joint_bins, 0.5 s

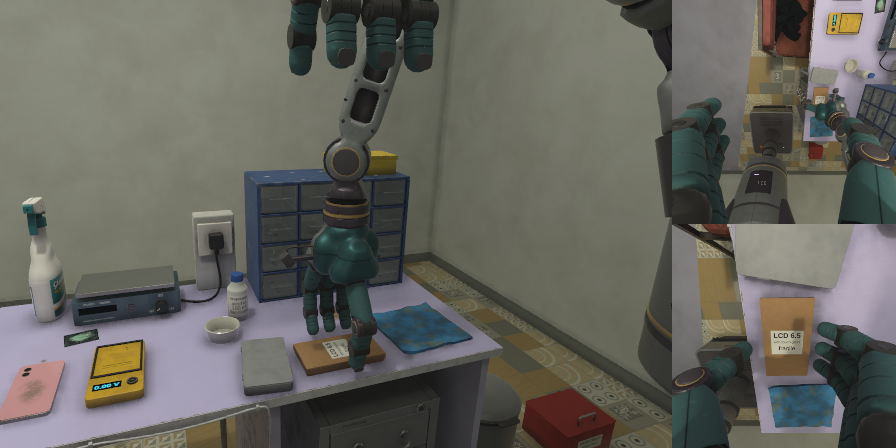R joints 3 60 -27 101 13 16 62, 616 -375 797, 0 0 -100, 0 -100 0, 110, tips 0 -71 232, 37 67 234, 0 68 234, -37 68 234. L joints -38 51 -15 64 -6 76 120, 738 -149 1300, 0 0 -100, 0 -100 0, 202, tips 0 120 232, 37 -117 234, 0 -117 234, -37 -117 234. Torso joints 241. Camera 925 338 1257, -36 -89 -29, -93 37 3

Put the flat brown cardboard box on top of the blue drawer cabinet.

134 131 131 122 128 131 125 138 128 128 128 128 127 128 128 127 128 128 127 128 128 128 128 128 128 128 128 255 128 128 128 128 128 128 128 128 128 128 128 128 128
